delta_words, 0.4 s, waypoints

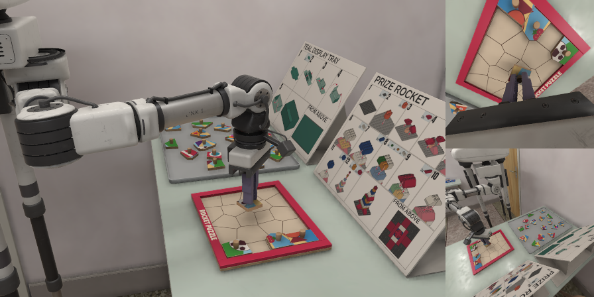R 48 456 776, 0 100 0, -45 0 -90, 11. Base. Camera 526, -1 41 91, 100 2 0

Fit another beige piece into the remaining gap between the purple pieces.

R right 11 down 9 near 85 cw 13 close 11 B500500500
